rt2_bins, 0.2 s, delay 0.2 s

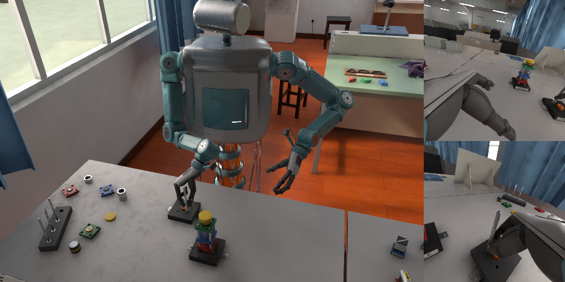R 500 -109 872, 46 11 -88, 31 -95 4, 0, tips 17 36 124, 16 57 126, 7 45 62. L 401 212 935, 20 -76 -62, -97 -26 0, 96, tips 15 12 123, 21 -106 124, 4 -106 125. Base. Camera 1407 166 1770, -82 -15 -55, -16 99 -4

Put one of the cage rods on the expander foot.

0 128 128 128 128 128 128 237 128 127 128 128 131 127 128 127 131 128 128 128 128 128 128 0 128 128 128 128 128 128 128 128 128 128 128 128
